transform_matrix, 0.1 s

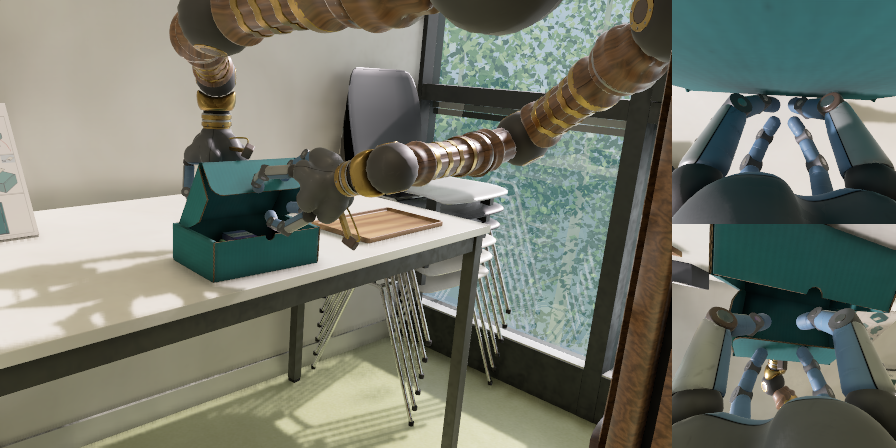R 673 -54 882, 94 0 -34, 19 83 53, 61, tips 0 -39 179, 38 0 178, 1 42 180, -49 -4 180. L 851 -43 812, -4 0 -100, -68 74 3, 23, tips 0 22 179, 22 1 179, 0 -21 179, -22 0 179. Base. Camera -200 715 1128, 66 -71 -24, -72 -69 6
right matrix: -0.281 0.194 0.940 0.673 0.563 0.827 -0.003 -0.054 -0.778 0.528 -0.341 0.882; gripper: 0.061; thumb: 0.000 -0.039 0.179; index: 0.038 0.000 0.178; middle: 0.001 0.042 0.180; ring: -0.049 -0.004 0.180
left matrix: -0.735 -0.677 -0.038 0.851 -0.677 0.736 0.000 -0.043 0.028 0.026 -0.999 0.812; gripper: 0.023; thumb: 0.000 0.022 0.179; index: 0.022 0.001 0.179; middle: 0.000 -0.021 0.179; ring: -0.022 0.000 0.179
base: 0.000 0.000 0.000

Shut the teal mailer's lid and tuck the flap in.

right matrix: -0.286 0.197 0.938 0.674 0.567 0.824 0.000 -0.054 -0.773 0.531 -0.347 0.881; gripper: 0.058; thumb: 0.000 -0.039 0.178; middle: 0.000 0.039 0.179; ring: -0.040 -0.003 0.180
left matrix: -0.743 -0.668 -0.046 0.849 -0.669 0.743 0.005 -0.044 0.031 0.035 -0.999 0.814; gripper: 0.024; index: 0.026 0.004 0.180; ring: -0.021 0.000 0.179
